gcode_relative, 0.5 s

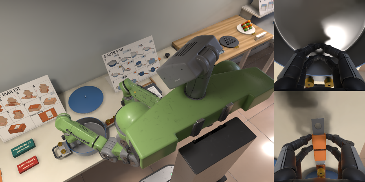R 485 48 871, 0 0 -100, -100 -4 0, 34, tips 18 -26 145, 18 24 146, -18 25 146, -18 -25 146. L 453 446 845, 0 0 -100, -100 -9 0, 0, tips 19 7 145, 18 -1 145, -18 -3 145, -18 6 146. Base. Camera -262 353 2041, 57 -28 -77, -48 -88 -3

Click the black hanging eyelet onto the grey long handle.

T1 G91 G1 X0.9 Y-26.0 Z59.0 A0.1 B-0.2 C-1.0 S35.0
T1 M100 (index) 0.0 3.8 -0.4
T1 M100 (middle) 0.0 1.8 -1.2
T1 M100 (ring) 0.0 -1.9 0.5
T2 G91 G1 X-2.3 Y0.5 Z8.1
